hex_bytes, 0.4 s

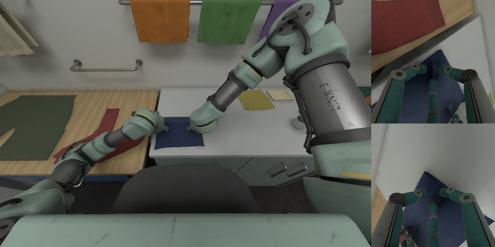R 61 503 396, 0 82 57, 3 57 -82, 30, tips 0 -23 147, 20 12 147, -20 12 147. L -137 509 394, 0 80 60, -5 -60 80, 30, tips 0 23 146, 20 -12 146, -20 -11 147. Base. Head 0 52. Camera 970, 0 79 62, 100 0 0

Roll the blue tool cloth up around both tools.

80C83E74B64E7EF7E8C918008008008008008008008008008077C97339CB81A7E5C87800800800800800800800800800800800800800800
